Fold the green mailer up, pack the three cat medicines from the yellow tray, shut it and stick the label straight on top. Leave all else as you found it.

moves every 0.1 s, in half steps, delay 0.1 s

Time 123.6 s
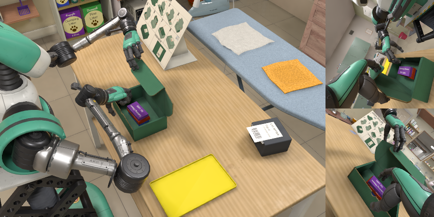C546 R454732483520597514557477579074t515502624i524591625m507591625r490540566l478540560e472708388 L468708522540582458515539591075t515498624i523409626m506408626r490460566l479461560e384712547

R605474411498442481500 Lm500502500
R590474391500444482500 Li500501500
R566474385500446482500 Lt500493500i500503500m500504499r500500498l500500498
R541476395501452485500 Li500502500
R521478410500456487500 Lr500500497l501500498
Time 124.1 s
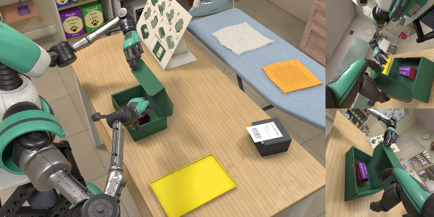C546 R476725459526593525510472596074t515502624i524591625m507591625r490540566l478540560e458688342 L468708522540582458515539591072t515496625i524409626m506409625r490460565l478461559e384712547

R519478436499454484500 Lt500496500i499504500m500505500l501499498
R525472468498448481500 Lt501497500r500499498
R529466496498440481500 Lt501496500r500499498l500499498
R525462513498438481500 Lr500499498l500500498
R521462520499436479500 Li500503500r500500497l500500498
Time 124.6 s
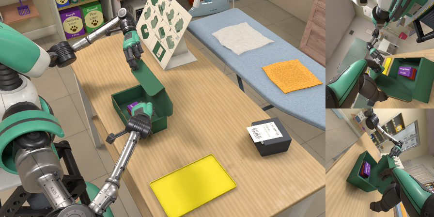C546 R481718448527589536464474590074t515502624i524591625m507591625r490540566l478540560e448681332 L468708522540582458515539591066t515492625i523411626m506410625r490459562l479460556e384712547

R519462521499438479500 Lt501499500i500502500l500500498
R519462521499438479500e556510557 Lt501501500i500501500m500503500
R521462521497440479500 Lt501502500m500502500r499500500
R521460524497440479500 Lt501502500r499500501l500500501
R521460526497440479500 Lt501502500i501500500r500500502l500500502
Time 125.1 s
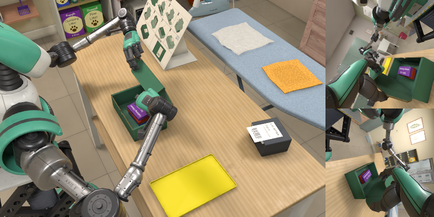C546 R486708454520585548420486558074t515502624i524591625m507591625r490540566l478540560e461684345 L468708522540582458515539591067t515493624i523411625m507410625r490459560l479460554e384712547

R521466539498446481500 Lr500500502
R517474560499458484500 Lr500500502l501501502
R514486579498474490500 Lt501501500i499500500m499501500r500500502
R511496586500488496500 Lt500501500l501500502
R513512569e518496563 Ll500500501
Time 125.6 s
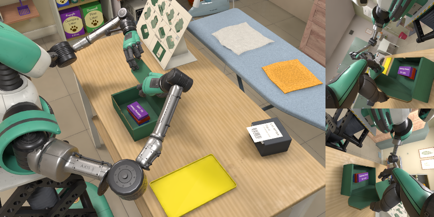C546 R490701468512584554403497525074t515502624i524591625m507591625r490540566l478540560e473685367 L468708522540582458515539591070t515495624i524410625m506410625r490459563l479461557e384712547

R516526539 Lm500502500r500500501
R518530513506502505500 Li501501500
R511524501515502514500 Ll500500501
R505514498523502521500
R502512496525500521500
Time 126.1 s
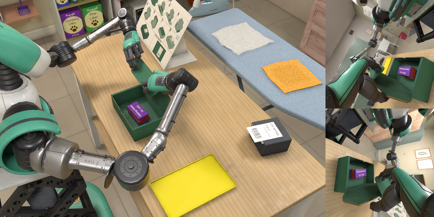C546 R493706476507580559404490525074t515502624i524591625m507591625r490540566l478540560e476687375 L468708522540582458515539591071t514496624i524410625m506410625r490459564l478461558e384712547

R502512496518502522500
R501512498509506522500
R501508498496510522500
R501506498486512524500 Lr500500501
R501506498481512524500
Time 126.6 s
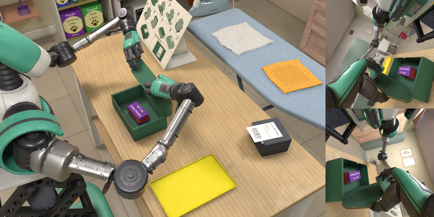C546 R493708475495576565409470528075t514502624i524591625m507591625r490540566l478540560e474694373 L468708522540582458515539591071t514496624i524410625m507409625r490459564l478461558e384712547

R501506498479512523500t502501500
R501504498485510517500e503490504 Lt501500500
R500502500491506509500
hold
Rt502501501
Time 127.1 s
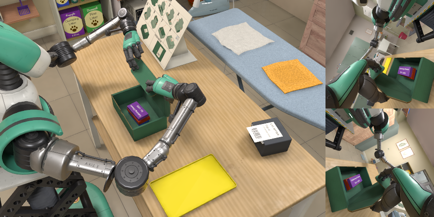C546 R493710474488582556416461539074t514502624i524591625m507591625r490540566l478540560e475692374 L468708522540582458515539591072t514496624i524410625m507409625r490459565l478461559e384712547

Rt503501501
R499500497499504502500 L500502500499494502500
R494502495495520511500 L496504498495480511500
R488506492492536521500 L491506496490464520500
R484506492489546526500 L488506492486454524500
